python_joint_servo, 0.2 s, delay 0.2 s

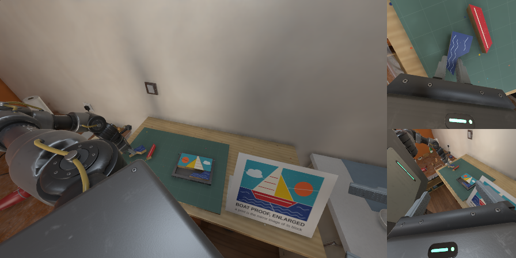R joints 132 51 -123 144 -2 13 -78, 324 -59 1398, -9 91 -41, 100 9 0, 110. L joints 92 114 -127 99 -36 1 -110, 210 686 987, 34 -1 -94, -4 -100 0, 22. Torso joints 931. Base. Camera 108 61 1634, 51 54 -67, 73 -69 0
right.servo_j([2.310, 0.887, -2.153, 2.511, -0.036, 0.227, -1.360])
right.gripper.move(0.110)
left.servo_j([1.600, 1.993, -2.225, 1.722, -0.627, 0.018, -1.921])
left.gripper.move(0.022)
torso.move(0.931)
base.move(0.000, 0.000, 0.000)

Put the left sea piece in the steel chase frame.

right.servo_j([2.316, 0.887, -2.150, 2.505, -0.036, 0.235, -1.351])
left.servo_j([1.534, 1.951, -2.012, 2.003, -0.895, -0.295, -1.361])
left.gripper.move(0.000)
torso.move(0.929)
